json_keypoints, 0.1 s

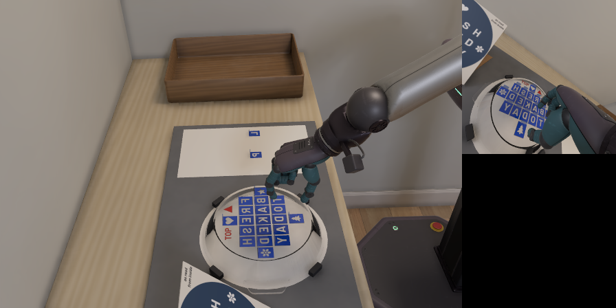R 551 313 121, 7 -1 -100, 99 -12 7, 29, tips 15 16 124, 15 77 125, 7 44 68, -9 40 61, -21 39 56. Base. Camera 636 947 750, 3 -77 -63, -100 0 -4
{"arm": {"points": [542.8, 314.8, 240.7, 526.8, 316.5, 119.2, 575.6, 310.4, 122.7], "thumb": [14.7, 16.1, 123.9], "index": [14.6, 76.7, 125.1], "middle": [6.5, 44.1, 68.2], "ring": [-9.5, 40.5, 61.4], "little": [-21.1, 39.1, 56.5]}, "base": [0.0, 0.0, 0.000]}

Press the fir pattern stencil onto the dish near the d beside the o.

{"arm": {"points": [550.5, 284.4, 284.3, 534.1, 285.7, 162.9, 582.7, 280.3, 166.2], "thumb": [14.8, 16.1, 124.0], "index": [14.9, 76.7, 125.0], "middle": [6.5, 44.1, 73.2], "ring": [-9.5, 40.8, 62.7], "little": [-21.1, 39.3, 58.0]}, "base": [0.0, -0.1, 0.000]}
